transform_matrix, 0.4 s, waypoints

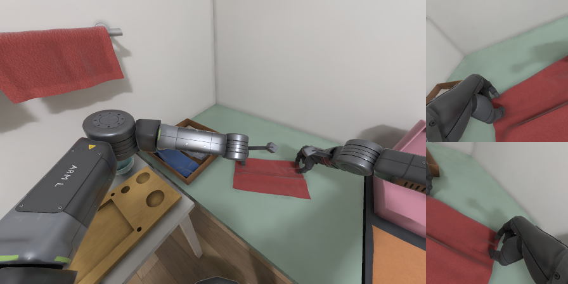R 586 -231 803, 4 15 -99, 100 5 5, 13, tips 15 27 125, 15 67 126, 6 43 73, -10 41 64, -22 39 58. L 586 -14 805, 9 -14 -99, -100 -5 -8, 13, tips 15 -27 124, 15 -67 125, 7 -43 74, -10 -41 65, -21 -39 59. Base. Head 12 32. Camera 171 17 1263, 73 17 -66, 20 -98 -4
right matrix: -0.054 0.998 0.041 0.586 0.988 0.047 0.149 -0.231 0.147 0.049 -0.988 0.803; gripper: 0.013; thumb: 0.015 0.027 0.125; index: 0.015 0.067 0.126; middle: 0.006 0.043 0.073; ring: -0.010 0.041 0.064; little: -0.022 0.039 0.058
left matrix: 0.041 -0.995 0.090 0.586 -0.989 -0.053 -0.138 -0.014 0.142 -0.083 -0.986 0.805; gripper: 0.013; thumb: 0.015 -0.027 0.124; index: 0.015 -0.067 0.125; middle: 0.007 -0.043 0.074; ring: -0.010 -0.041 0.065; little: -0.021 -0.039 0.059
base: 0.000 0.000 0.000
head: 0.202 0.550

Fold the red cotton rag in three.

right matrix: -0.053 0.998 0.042 0.590 0.988 0.046 0.149 -0.231 0.147 0.049 -0.988 0.816; index: 0.015 0.066 0.125; middle: 0.006 0.043 0.074; ring: -0.010 0.041 0.066; little: -0.022 0.039 0.060
left matrix: 0.041 -0.995 0.090 0.589 -0.989 -0.053 -0.138 -0.014 0.142 -0.083 -0.986 0.817; index: 0.015 -0.066 0.125; middle: 0.007 -0.044 0.074; ring: -0.010 -0.041 0.066
